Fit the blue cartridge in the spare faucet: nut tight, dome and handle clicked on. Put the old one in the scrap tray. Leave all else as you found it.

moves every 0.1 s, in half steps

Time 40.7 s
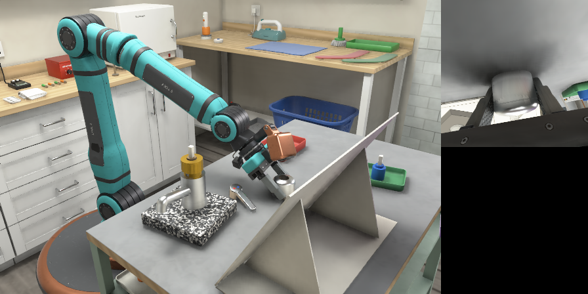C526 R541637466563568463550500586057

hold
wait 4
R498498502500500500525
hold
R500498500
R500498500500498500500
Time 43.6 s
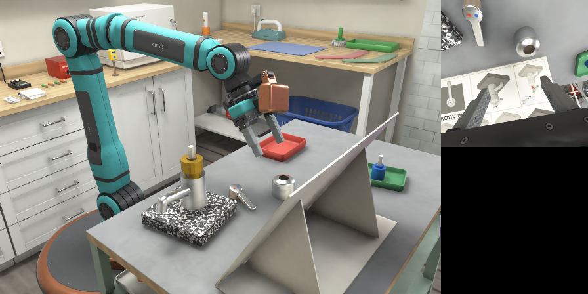C526 R525602461539586466566499575082

R385442463524528526500
R383446462526526526500
R381450462528526524500
R380456464528526524500
R384464465528528522500
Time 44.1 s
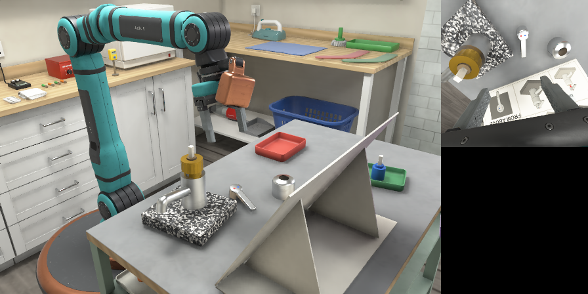C526 R499590452516597480581499559082

R394474469530528521500
R414494475531526519500
R433512483527522516500
R461516491517514511500
hold
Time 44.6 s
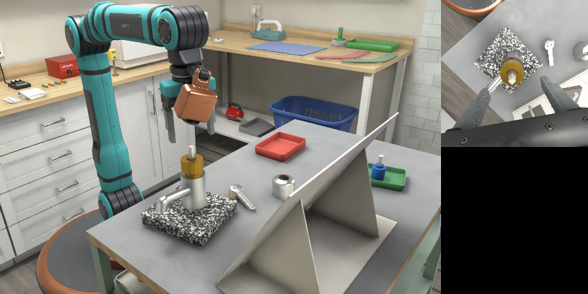C526 R481588447502600498590499544082

R496502502
hold
hold
hold
R498522502500500500490
R498548502
